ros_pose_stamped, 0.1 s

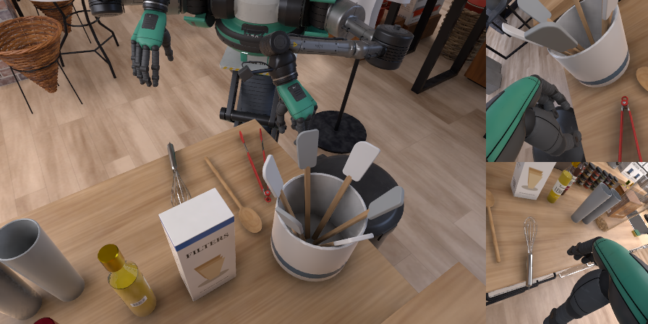R 449 -174 262, 0 0 -100, 100 0 0, 96, tips 15 -12 123, 21 106 124, 4 106 125, -13 107 122, -28 104 102. L 521 184 173, 1 -4 -100, -59 -80 2, 23, tips 15 -21 124, 15 -73 125, 6 -44 74, -10 -40 66, -22 -39 59. Camera 1118 206 749, -63 -15 -76, -24 97 0
right_pose: {position: {x: 0.4493, y: -0.1738, z: 0.2615}, orientation: {x: -0.707, y: -0.707, z: 0.000, w: 0.000}}
right_gripper: {position: 0.0960}
right_thumb: {thumb_x: 0.0149, thumb_y: -0.0120, thumb_z: 0.1231}
right_index: {index_x: 0.0211, index_y: 0.1056, index_z: 0.1242}
right_middle: {middle_x: 0.0039, middle_y: 0.1063, middle_z: 0.1253}
right_ring: {ring_x: -0.0126, ring_y: 0.1067, ring_z: 0.1216}
right_little: {little_x: -0.0281, little_y: 0.1043, little_z: 0.1022}
left_pose: {position: {x: 0.5208, y: 0.1841, z: 0.1725}, orientation: {x: 0.950, y: -0.313, z: 0.010, w: 0.016}}
left_gripper: {position: 0.0225}
left_thumb: {thumb_x: 0.0149, thumb_y: -0.0207, thumb_z: 0.1241}
left_index: {index_x: 0.0153, index_y: -0.0728, index_z: 0.1251}
left_middle: {middle_x: 0.0062, middle_y: -0.0436, middle_z: 0.0742}
left_ring: {ring_x: -0.0101, ring_y: -0.0398, ring_z: 0.0656}
left_little: {little_x: -0.0217, little_y: -0.0389, little_z: 0.0591}

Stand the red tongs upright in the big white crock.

right_pose: {position: {x: 0.4491, y: -0.1736, z: 0.2614}, orientation: {x: -0.707, y: -0.707, z: 0.000, w: 0.000}}
left_pose: {position: {x: 0.5295, y: 0.1708, z: 0.1551}, orientation: {x: 0.972, y: -0.233, z: 0.011, w: 0.015}}
left_gripper: {position: 0.0240}
left_thumb: {thumb_x: 0.0145, thumb_y: -0.0197, thumb_z: 0.1241}
left_index: {index_x: 0.0148, index_y: -0.0741, index_z: 0.1249}
left_middle: {middle_x: 0.0062, middle_y: -0.0437, middle_z: 0.0749}
left_ring: {ring_x: -0.0096, ring_y: -0.0399, ring_z: 0.0661}
left_little: {little_x: -0.0216, little_y: -0.0389, little_z: 0.0597}
